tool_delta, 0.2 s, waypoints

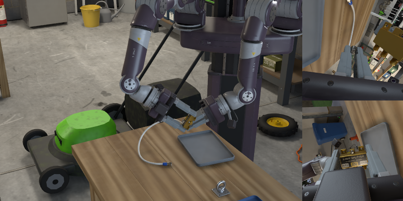R 108 666 1223, 84 52 -18, -54 84 -5, 54. L 113 716 1286, -87 47 -13, -43 -87 -26, 12. Camera 818, -1 43 90, 100 2 0

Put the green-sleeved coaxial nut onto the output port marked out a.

R506509532499500500490 L511496472490477515488
